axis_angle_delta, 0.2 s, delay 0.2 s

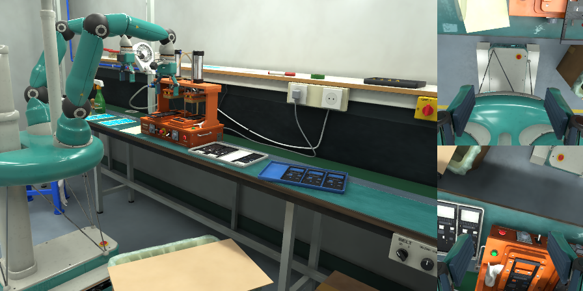R 381 -372 1012, -1 1 -100, -30 95 1, 79. L 426 -6 1034, -1 0 -100, 0 -100 0, 75. Camera -586 -1552 1218, 72 64 -28, 67 -74 4

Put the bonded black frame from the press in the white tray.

right position: 4.1 3.2 -2.6; rotation: 0.02 -0.02 1.00 25.3; gripper: 2.3
left position: -2.2 9.5 -4.0; rotation: 0.67 -0.73 0.15 0.1; gripper: 4.0
